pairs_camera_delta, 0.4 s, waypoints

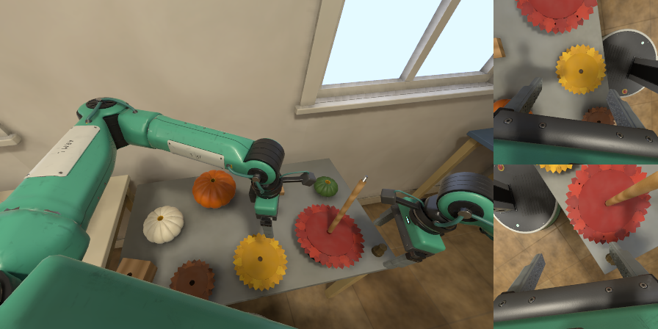R 347 194 499, -17 66 73, 22 -70 68, 99. L 69 139 542, 16 70 70, -20 72 -67, 99. Base. Camera 792, 0 -69 -72

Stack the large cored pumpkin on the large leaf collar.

R: position x=-83 y=+130 z=+43 rotation rx=+0.9 ry=+2.0 rz=+4.3 | L: position x=-30 y=-42 z=+38 rotation rx=-1.9 ry=+4.1 rz=+0.0 | base forward=+0 left=+0 turn_left=+0.0
